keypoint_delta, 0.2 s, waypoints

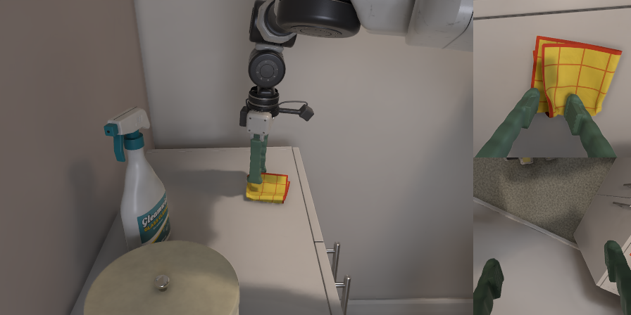R 461 126 788, 0 100 0, -82 0 -57, 124. L 32 463 796, -8 100 3, -25 0 -97, 32. Camera 1298, -1 47 88, 100 3 0

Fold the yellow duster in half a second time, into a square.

R500500500 L487504503499500500499500500
